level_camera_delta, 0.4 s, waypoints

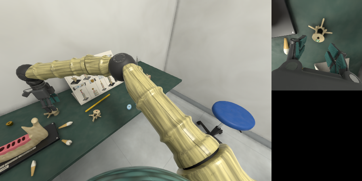R -528 492 442, 0 100 0, -28 0 96, 70. Base. Head -6 40. Camera 572, 0 64 76, 100 0 0

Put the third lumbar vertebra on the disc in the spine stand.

R498545500500499500500 B500500500
